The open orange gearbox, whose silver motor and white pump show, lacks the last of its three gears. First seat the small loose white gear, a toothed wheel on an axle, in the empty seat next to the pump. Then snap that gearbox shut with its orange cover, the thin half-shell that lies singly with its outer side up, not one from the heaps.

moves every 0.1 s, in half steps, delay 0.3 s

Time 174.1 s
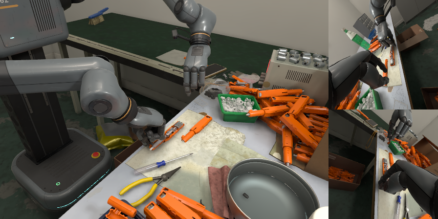C535 R490605363502600503586497552000t516541623i524552625m506544572r487540564e382548349 L522587404508599488525509596006t517469624i525437625m506456575r487460567e482518504

Rt501502499i500498499m500500501
Rr500500501
Rm500500503r500499502
Rt501504499
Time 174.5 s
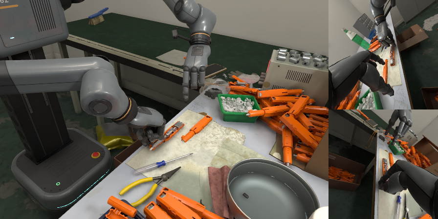C535 R490605363502600503586497552000t516541624i524551625m506544570r487541562e382548349 L522587404508599488525509596063t517508623i529399625m506456575r487460567e482518504

Rt501504499
Ri500501500r500500501
hold
hold
Rt501503499
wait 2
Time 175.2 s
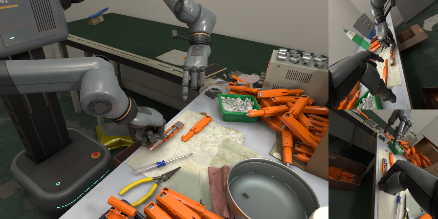C535 R490605363502600503586497552000t515539624i524549624m506544573r487540565e382548349 L522587404508599488525509596070t517513622i529395624m506456575r487460567e482518504

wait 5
Rt500504499
hold
Ri500502500
Rt501503499
hold
hold
hold
Rt501504499i500501500
R500498500t501503499i500502500 L499500497500498500500t499490502i499508501
R497484501t501498499i501507501 L494504487501484503500t500485502i499513502
R496470501t500489500i501516502m500500501r500500501 L487506477501472503500t500483497i499515498
R492466493t500483500i502522502m500500502r500500502 L482506473501466503500t500487493i499513494
R487470481i502518500e487482489 L484506473499464502500t500488486i499512488
R480478466t501492500i501509499e480482485 L484508471499464504500t500488487i499511486e489448469
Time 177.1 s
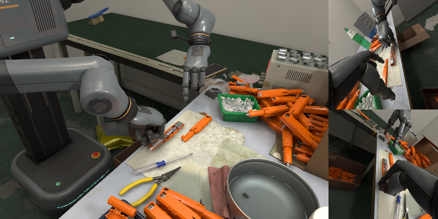C535 R490603363502600503586497552000t515538623i524551625m506544573r487540565e381546348 L522588402507599490517509598055t517502623i528405625m506456575r487460567e482516504

R474484453 L484506471501466504500t500489491i499510490e486444455
R471486444i500500499 L484506471501466503500t500490497i499510496e482446454
R467490440 L486506474499468502500t500490499i499510499e486462461
R467490440t500501500 L483508475501468504500t500490500i499512500e494490475
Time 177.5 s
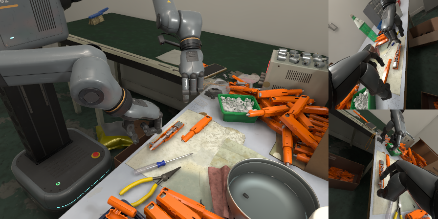C535 R486597358502600503586497552018t516523623i526570626m506544575r487540567e377543345 L518589396507599492490508599029t517485609i527422611m506456575r487460567e480505497

R469490441 L483508475501466504500i499512500e504516489
R478492459t501501500i500499500 L486508474499464504500t500495500i499505500
R491496484 L486506472499464504500t500496500i499505500
R499500497 L488506473499464504500t500495500
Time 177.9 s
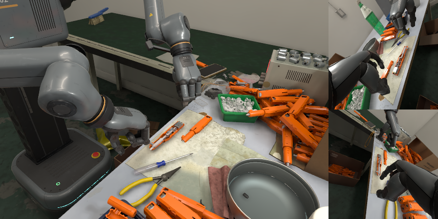C535 R479594344502600503585497552018t516522623i526570625m506544575r487540567e372542342 L514591390507600496466506594010t517473608i526435609m506456575r487460567e478502491

L486506472499464504500t501502499i500504498m500500499r500500499
L484508471501464504500t500503500i500501500m500499500r500501500
L484508471501464503500t500498500m500499500r500501500
L484508473501466503500i500500501m500500501r500500501e491508457
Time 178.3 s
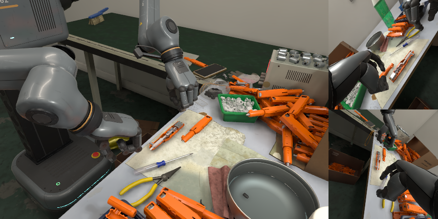C535 R477594341502600503585497552018t517523623i526569625m506544575r487540567e371541342 L511592384505600496442506581001t517467608i525442609m506456575r487460567e479508487

L483510475501470503500t500495500r500499500e488502456
L483514475499482502500t501493496i500507496m500501498r500499498
L485516476500494500500t500499500i500500499m500500499r500500499
L485518476i500499500
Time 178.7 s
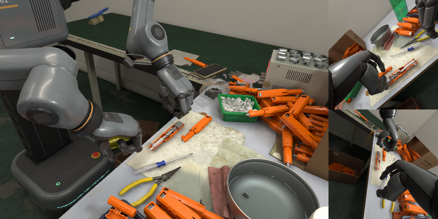C535 R477594341502600503585497552017t517523623i526569625m506544575r487540567e371541342 L508594378503600498423503563001t517467608i525443609m506456575r487460567e478510477

L484520478500500500500i500496502m500500501r500500501
L482520477
L482518477
L488512485
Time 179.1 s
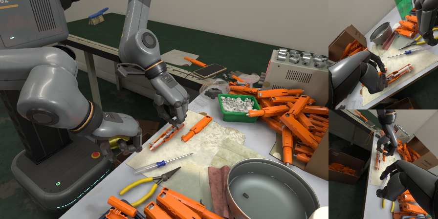C535 R477594341502600503586497552017t517523623i526569625m506544575r487540567e371541342 L504598373503600499419503559000t517464607i525444608m506456574r487460566e476513471

L496506494
hold
hold
hold
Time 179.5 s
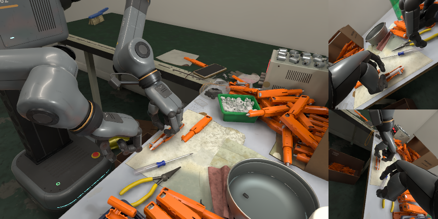C535 R477594341502600503586497552017t517523623i526569625m506544575r487540567e371541342 L501601369503600499419503559000t517465608i525443609m506456575r487460566e475516468

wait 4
L500506500
L500512500
L497514501
L497514501498498499500
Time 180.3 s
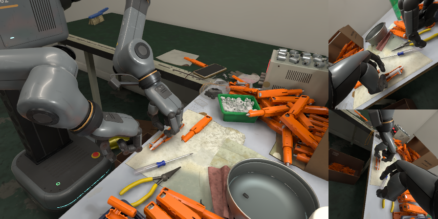C535 R477594341502600503585497552017t517523623i526569625m506544575r487540567e371541342 L501602369503600499419503559000t517465608i525443609m506456575r487460566e475516468

L497512501
L500510500
L500508500
L500508500
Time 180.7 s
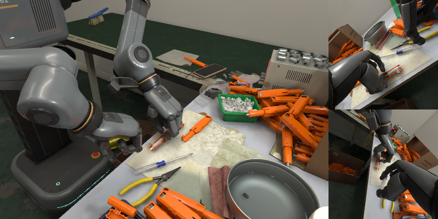C535 R477594341502600503585497552017t517523623i526569625m506544575r487540567e371541342 L501605369503600498419504558000t517465608i525443609m506456575r487460567e475518468

hold
hold
hold
L500502500
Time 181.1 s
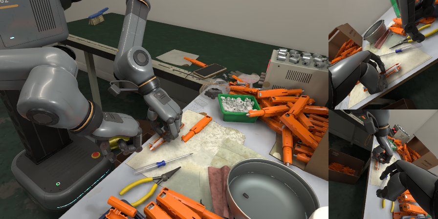C535 R477594341502600503585497552017t517523623i526569625m506544575r487540567e371541342 L501606369503600498419504558000t517465608i525443609m506456575r487460567e475519467

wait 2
Lt500497500i500503500
L500502500t500495500i500505500
Lt500495500
Lt500496500i500505500
Lt500501500i500501500
L502502501t501498499i500503499m500500499r500500499
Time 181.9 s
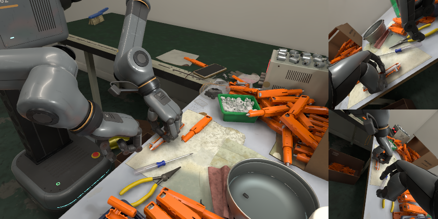C535 R477594341502600503585497552017t517523623i526569625m506544575r487540567e371541342 L501607369503600498419504558000t517461607i525446609m506456575r487460567e475519467

Li500503498m500500497r500500497
L500502500t501495498i500505497
Lt501493497i500507496m500500497r500500497
L500502500m500500497r500500497
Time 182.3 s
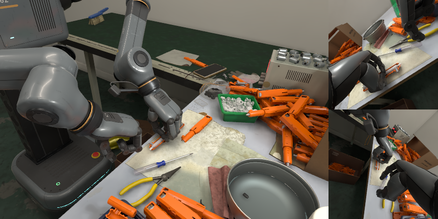C535 R477594341502600503585497552017t517523623i526569625m506544575r487540567e371541342 L501607369503600498419504558000t518460607i524448609m506456574r487460566e475519467

Li500505497m500500497
Lt501497499i500503499m500500497r500500497
Lt501498499i500502499m500500497r500500497
Lm500500497r500499498
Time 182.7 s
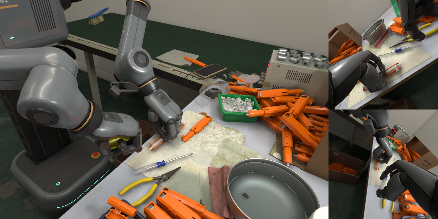C535 R477594341502600503585497552017t517523623i526569625m506544575r487540567e371541342 L501607369503600498419504558000t517459607i524450608m506456570r487459562e475520467

Lt501497498i500503498m500500497r500499498
Lm500499498
Lm500499498r500499499
Lr500499499
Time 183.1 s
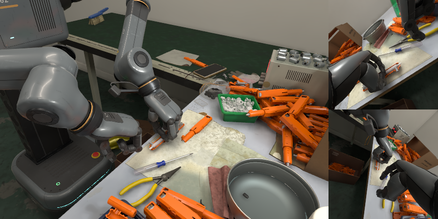C535 R477594341502600503585497552017t517523623i526569625m506544575r487540567e371541342 L501607369503600498419504558000t517459607i524449608m506456567r487459559e475520467

Lt501496498i500504498r500499499
Lm500500499
hold
Lt501495498r500500499
L500498500
L500496500
L500494500
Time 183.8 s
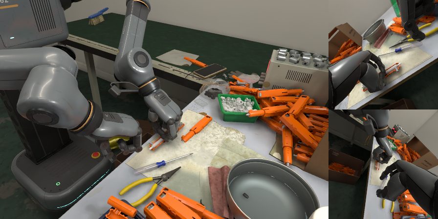C535 R477594341502600503585497552017t517523623i526569625m506544575r487540567e371541342 L501607369503600498419504558000t517459607i524450608m506455564r486457557e475520467

L500492500t502494498i500505497e497490495
L500492500t502494497i500506496
L500492500t502493497
hold
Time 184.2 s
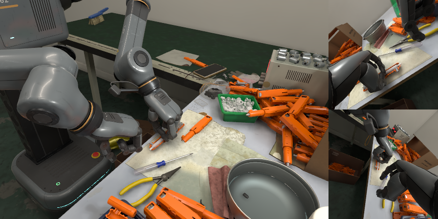C535 R477594341502600503585497552017t517523623i526569625m506544575r487540567e371541342 L501606369503600498419504558000t517459607i524449608m506455563r486457556e476519468

L500498500
Lt502496498i500505498m500499499r500499499
Lt501500500i500501500m500500499r500499500
L500498500m500501502r500501502
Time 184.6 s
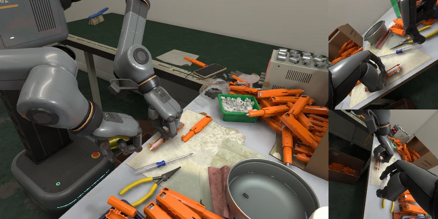C535 R477594341502600503585497552017t517523623i526569625m506544575r487540567e371541342 L501605369503600498419504558000t517459607i524450608m506455563r486457556e475517467

L503488503i500500499m500501504r500502503
L508478509t500499499m500501504r500502504
L513474513501502503500m500500503
L516474516503504503500m500500502r500500502
L519476519503506503500
L519480519503504503500m500500501
